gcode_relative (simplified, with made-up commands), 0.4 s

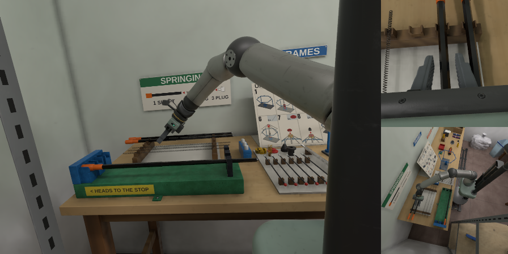R 603 532 51, -2 70 -71, 100 4 1, 30. Camera -229 264 289, 96 15 -22, 13 -99 -9

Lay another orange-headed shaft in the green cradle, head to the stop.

G91 G1 X-0.3 Y1.4 Z-4.9 A0.0 B0.0 C0.0 S0.4
